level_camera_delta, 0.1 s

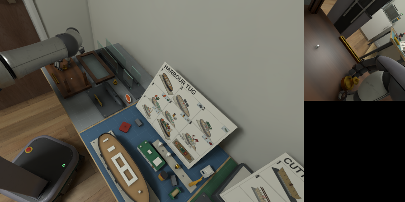R -408 725 726, -1 100 0, -73 0 -69, 34, tips 13 16 105, 20 63 105, 6 62 106, -8 34 55. Base. Camera 1565, 12 80 59, 99 -15 0

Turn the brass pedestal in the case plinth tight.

R499500499500430499500t500500500i500500500m500500500r500500500 B500500500
